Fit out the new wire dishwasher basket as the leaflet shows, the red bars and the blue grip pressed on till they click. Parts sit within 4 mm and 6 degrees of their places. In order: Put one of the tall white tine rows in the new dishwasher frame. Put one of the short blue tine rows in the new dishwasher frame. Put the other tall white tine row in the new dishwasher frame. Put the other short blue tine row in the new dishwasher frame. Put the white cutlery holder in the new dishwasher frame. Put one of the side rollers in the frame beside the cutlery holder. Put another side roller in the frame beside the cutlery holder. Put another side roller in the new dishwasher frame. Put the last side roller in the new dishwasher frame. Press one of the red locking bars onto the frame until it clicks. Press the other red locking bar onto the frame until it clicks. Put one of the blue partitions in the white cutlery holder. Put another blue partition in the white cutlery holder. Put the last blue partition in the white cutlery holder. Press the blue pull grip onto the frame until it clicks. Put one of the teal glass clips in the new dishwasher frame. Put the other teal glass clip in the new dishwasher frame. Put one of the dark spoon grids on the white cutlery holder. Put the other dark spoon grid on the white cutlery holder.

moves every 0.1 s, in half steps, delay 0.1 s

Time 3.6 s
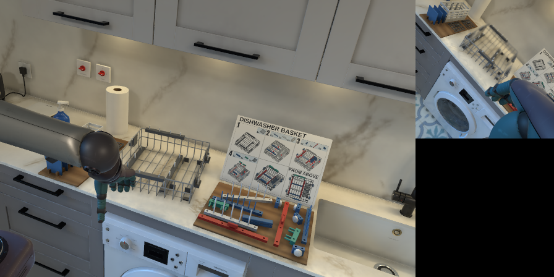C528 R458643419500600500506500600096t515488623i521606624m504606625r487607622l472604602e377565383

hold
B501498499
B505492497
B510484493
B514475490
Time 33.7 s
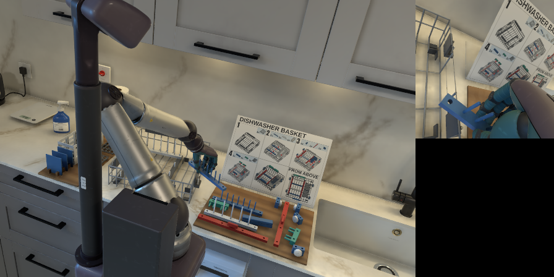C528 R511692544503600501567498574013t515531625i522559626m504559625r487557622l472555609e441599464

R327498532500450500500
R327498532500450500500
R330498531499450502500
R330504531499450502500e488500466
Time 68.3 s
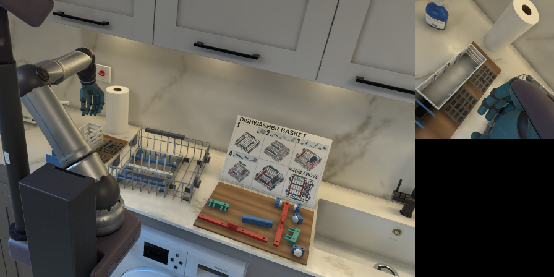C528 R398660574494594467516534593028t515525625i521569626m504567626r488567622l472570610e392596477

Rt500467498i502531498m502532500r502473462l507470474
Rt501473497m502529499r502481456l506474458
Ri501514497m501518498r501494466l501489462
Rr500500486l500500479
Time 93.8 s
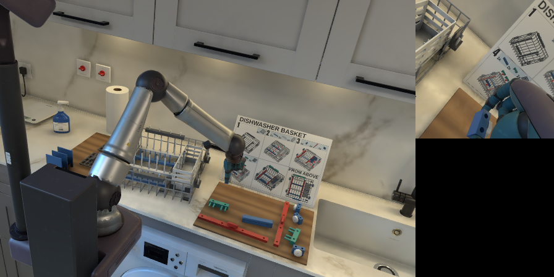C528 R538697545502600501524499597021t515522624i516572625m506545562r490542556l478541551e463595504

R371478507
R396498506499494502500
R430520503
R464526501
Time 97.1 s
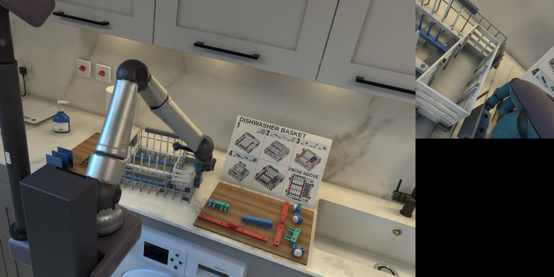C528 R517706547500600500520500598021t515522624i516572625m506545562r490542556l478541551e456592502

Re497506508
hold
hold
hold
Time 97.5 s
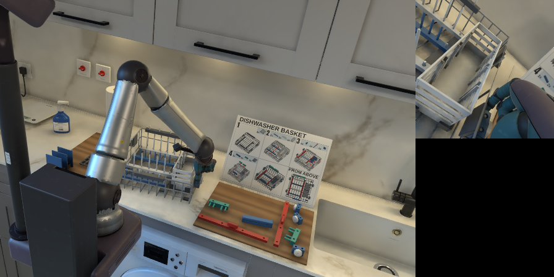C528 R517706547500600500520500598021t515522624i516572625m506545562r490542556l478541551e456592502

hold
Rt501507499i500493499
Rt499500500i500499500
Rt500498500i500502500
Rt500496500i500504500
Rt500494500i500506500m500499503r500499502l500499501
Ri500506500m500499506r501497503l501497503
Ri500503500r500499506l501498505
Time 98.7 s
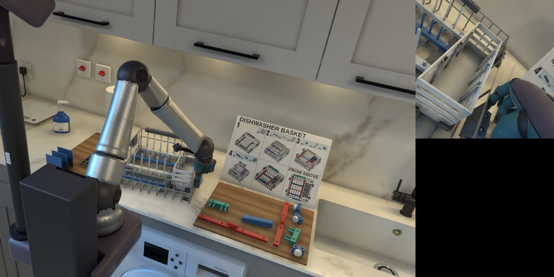C528 R518705547499600500521500598032t515515624i515579625m506544573r490540563l479539556e455592502

R552440456501528496500r500500502l500500502
R584454430502544494500r500500502
R607472412500556493500r500500502l501500502e512496491
R621488400500564493500e522506507
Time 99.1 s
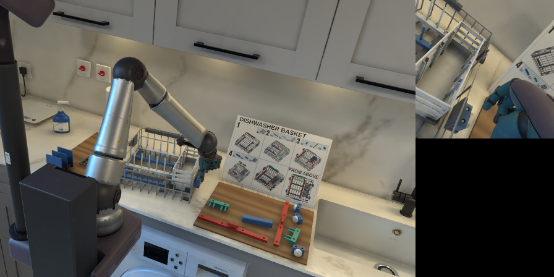C528 R526697540502600501536499593032t515514624i515579625m506543574r490540565l478539558e455588496

R626496397502568491500e530516517
R630498394500568490500e536520522
R628498393500568490500e541526525
R628498393500568490500e546532529
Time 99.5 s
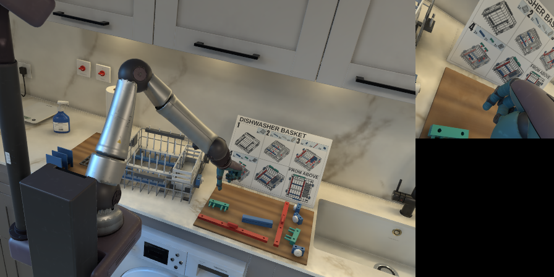C528 R547696523506600499567496574032t515514624i515579625m506543574r490540566l479539559e460591500

R629498396503568490500e552538531
R629500396504568488500e559544531
R629498396507568488500e565550530
R628500393507568488500
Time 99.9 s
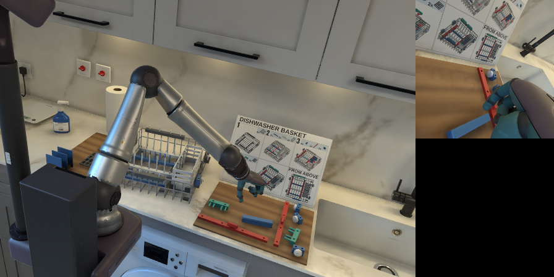C528 R568696507511599498590491543032t515514624i515579625m506543574r490540566l479539559e469598504

R627498395507568488500
R627500395507568488500
R629502396507568488500e580602544
R621522403507564488500e583622546
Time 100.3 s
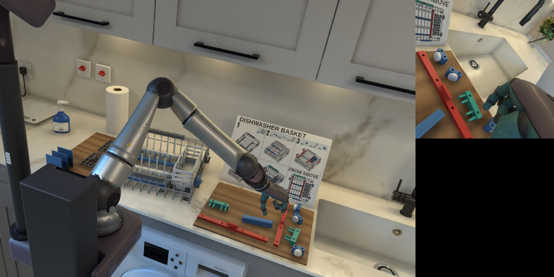C528 R589696490515599497599485506032t515514624i515579625m506543574r490540566l479539559e482609509

R606552417506556489500e586636538
R578576438504542491500e571622525
R546586462502526494500e553590512
R519570481e532554504
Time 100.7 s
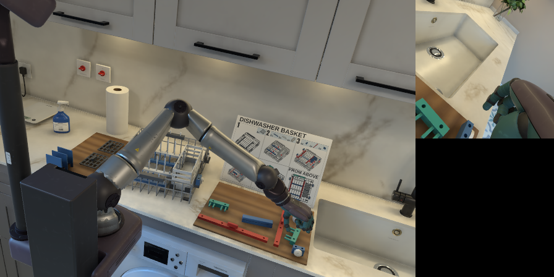C528 R606704476519598494595480476032t515514624i515579625m506543574r490540566l479539559e494629514

R503542492e514524501
hold
hold
hold
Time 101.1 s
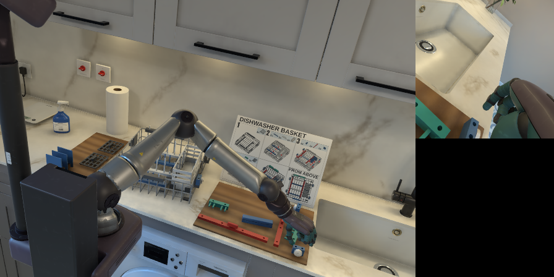C528 R608712475520598494594479473032t515514624i515579625m506543574r490540566l479539559e496632514

hold
hold
hold
R497498500
hold
hold
R496498499
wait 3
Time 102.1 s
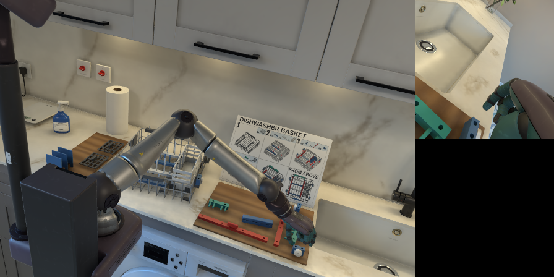C528 R607712475520598494594479473032t515514624i515579625m506543574r490540566l479539559e496632514

R500518497
R498534496
R498544496
R498538496
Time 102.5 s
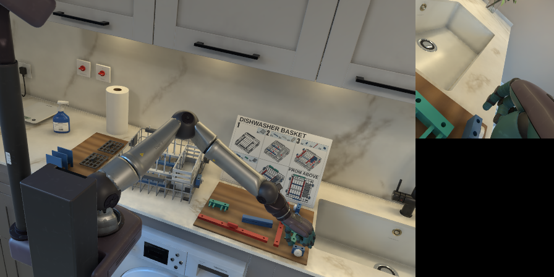C528 R607716475520598494594479473032t515514624i515579625m506543574r490540566l479539559e497633514

R498524499
hold
hold
Rt500505500i500495500
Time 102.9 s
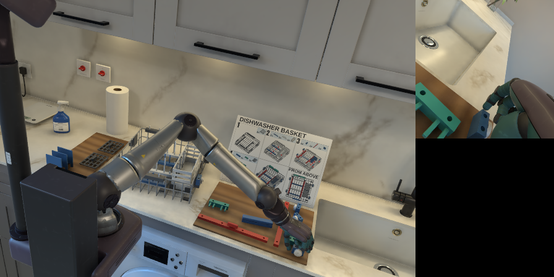C528 R608719475520598494594479473032t515514624i515579625m506543574r490540566l479539559e498633513

hold
Rt500505500i500495500
Rt500504500i500496500
Ri500496500
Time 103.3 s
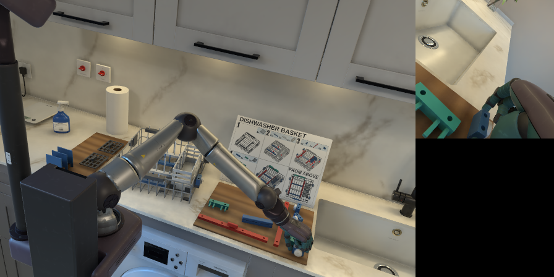C528 R608719475520598494594479473023t515520624i515573625m506543574r490540566l479539559e498633513

Rt500499500i500499500
Rt500505499i500494499m500500499r500500499l500500499
Rt501511498i501489498m500500497r500500497l500500497
R497496498t501514497i501487497
R497486498m500500497r500500497l501500497
R497474498t501515497i501487497m500500497r500500497l501501497
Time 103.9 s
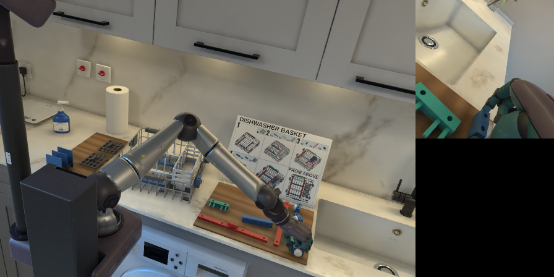C528 R607719475520598494594479473021t515521624i515571625m506543571r490540563l479539556e498633513

R498464499m500500497
R498462499m500500497r500500497l500500498
R498472499m500500497l500500498
Rm500500497r500501497
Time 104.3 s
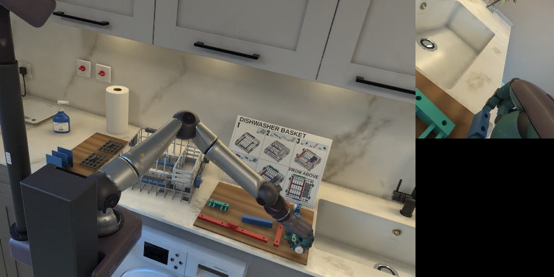C528 R608714475520598494594479473021t515521624i515571625m506543567r490540559l479540553e497631513

hold
Rm500501498l500501499
hold
Rm500501498r500501499l500501499
R498484499e494500505
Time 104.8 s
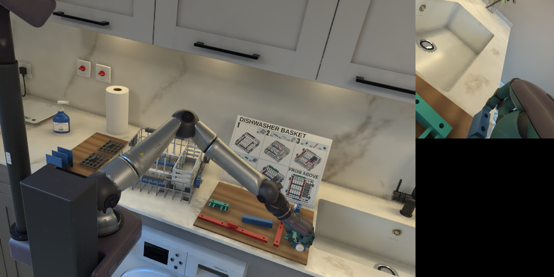C528 R608713475520598494594479473022t515521624i515571625m506544564r490541557l478541552e496631513

R498460499e488494506
R496426502t500514497r499501499l500501499e477480508
R490392507503496500500e467464508
R479376525502490501500e452446507
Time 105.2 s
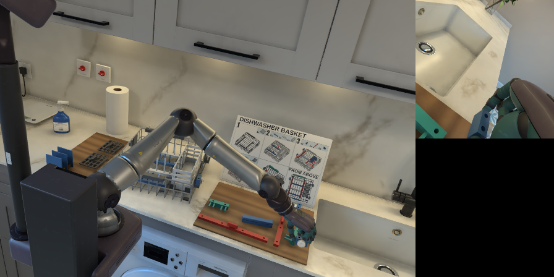C528 R608704475520598494594479473022t515521624i515571625m506545563r490542556l478542551e494628514

R464376546500480500500e438430504
R447398572500470500500
R429426599500460500500
R417454620499452502500
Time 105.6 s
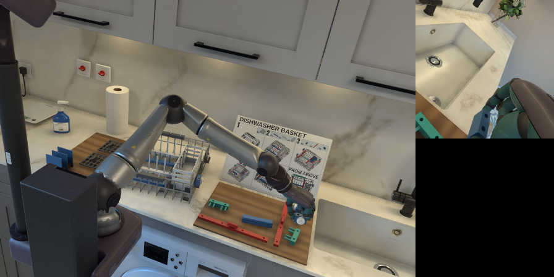C528 R601686486521598497597479487022t514521624i515571625m506545563r490542556l478542551e482616514

R408476631499446502500e419414472
R405490636499444502500
R405498639500444500500
R404500640500444500500
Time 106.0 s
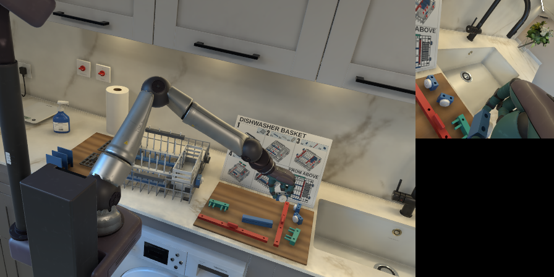C528 R586684508520598502596480517022t514521624i515571625m506545563r490542556l478542551e470602509

R404498640500442500500e451454469
R405498639499442502500
R405498639499442502500
R406498642499442502500
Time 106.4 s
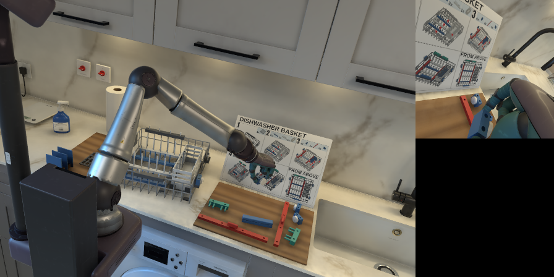C528 R569684534518598508584480550022t514521624i515571625m506545563r490542556l478542551e462595505

R405498639499444502500
R405498639499444502500e478498503
R405498639500444503500e482506511
R407500640500442503500e487512518
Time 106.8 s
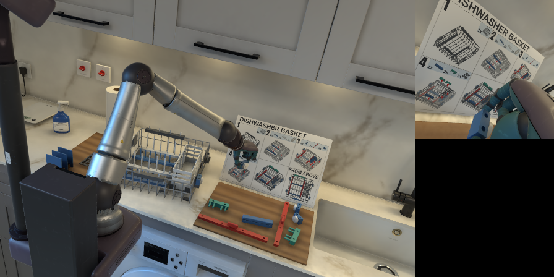C528 R553683557514598513564481574022t514521624i515571625m506545563r490542556l478542551e458594504

R407498640500442503500e493516522
R407498640499442502500e497522528
R407500640500444503500e499528532
R411518631499446502500e508538540
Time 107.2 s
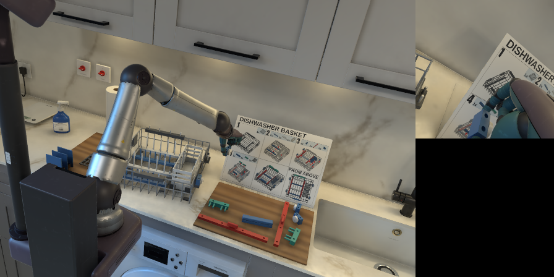C528 R540684578509598515541483590022t514521624i515571625m506545563r490542556l478542551e457598509

R421548618500452503500e517548547
R439572589502462501500e523552547
R464584553502478501500
R483568523
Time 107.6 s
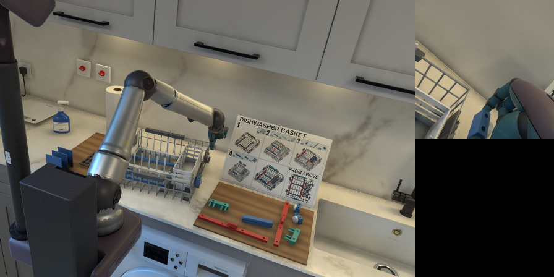C528 R528695595504599516519483597022t514521624i515571625m506545563r490542556l478542551e460605516

R495542504
hold
hold
hold
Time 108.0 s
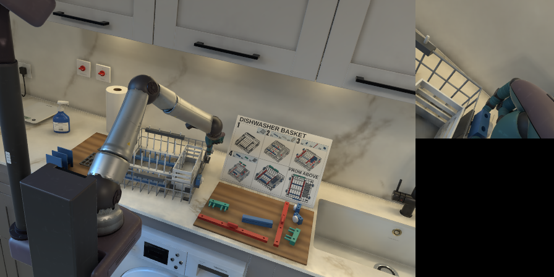C528 R528699595504599517518483597022t514521624i515571625m506545563r490542556l478542551e461607517

hold
hold
hold
R501498498
R502498497
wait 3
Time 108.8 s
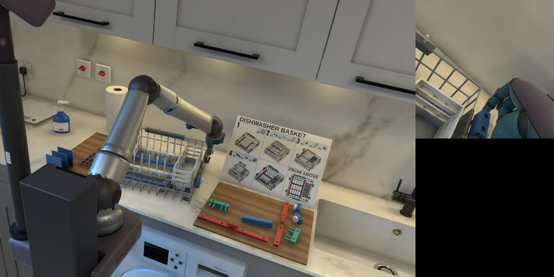C528 R528699595504599517518483597022t514521624i515571625m506545563r490542556l478542551e461607517

hold
R496502499502502501500
R492504501500504503500
hold
R494504498
R497508498
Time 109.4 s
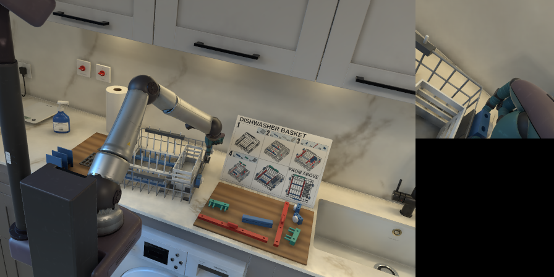C528 R527699596503599517520483596022t514521624i515571625m506545563r490542556l478542551e461607517

R500514497
R501512498
R501508498
hold
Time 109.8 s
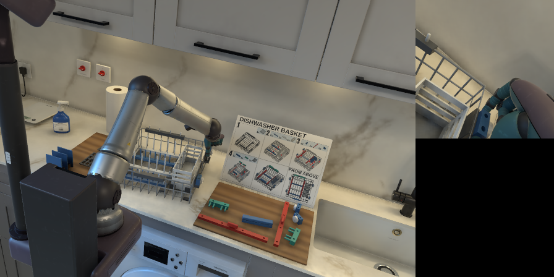C528 R527701596503599517520483596022t514521624i515571625m506545563r490542556l478542551e461608518

hold
hold
R500508497502500501500
R500518497
R501526496500500503500
